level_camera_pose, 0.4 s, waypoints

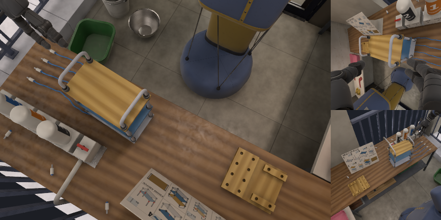R -348 675 423, 53 77 -36, -64 64 42, 109, tips 0 -66 176, 15 65 178, -15 65 178. Base. Camera 1112, 0 96 28, 100 0 0
R413669356553577464436564542109t500500500i500500500m500500500 B500500500

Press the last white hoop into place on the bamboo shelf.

R412662360553577464436564543109t500499500m500501500
